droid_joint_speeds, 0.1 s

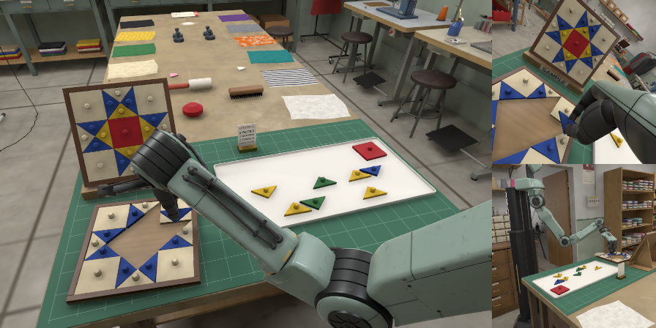R joints -19 26 95 -30 -98 45, 683 111 80, -1 0 -100, 80 -60 0, 1, tips 20 42 148, 21 70 150, 8 55 76, -14 52 67. Torso joints 653. Base. Camera 245 339 583, 53 -57 -63, -73 -69 0

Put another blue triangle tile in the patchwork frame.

[-0.01, -0.03, -0.18, 0.00, 0.17, 0.11, 1.00, 0.000, 0.000, 0.000, 0.000, 0.000, 0.000, 0.000, 0.000, 0.000, 0.000, 0.000, 0.000, 0.000, 0.000, 0.000, 0.00]
